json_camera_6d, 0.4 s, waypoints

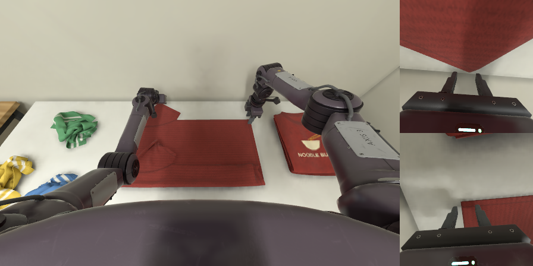R 270 -80 815, 0 52 85, 0 85 -52, 41. L -235 -186 881, 0 -8 100, -100 -1 0, 44. Base. Head 0 58. Camera 1482, 0 -53 -85
{"right": {"position": [0.270, -0.080, 0.815], "rotation": [1.000, 0.002, 0.000, -0.002, 0.851, -0.525], "gripper": 0.041}, "left": {"position": [-0.235, -0.186, 0.881], "rotation": [-0.005, 0.997, 0.077, -1.000, -0.005, 0.004], "gripper": 0.044}, "base": [0.000, 0.000, 0.000], "head": [0.000, 1.012]}

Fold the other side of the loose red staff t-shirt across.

{"right": {"position": [0.270, -0.069, 0.824], "rotation": [1.000, 0.001, -0.001, -0.001, 0.851, -0.525], "gripper": 0.041}, "left": {"position": [-0.233, -0.175, 0.888], "rotation": [-0.005, 0.997, 0.076, -1.000, -0.005, 0.004], "gripper": 0.044}, "base": [0.000, 0.000, 0.000], "head": [-0.001, 1.012]}
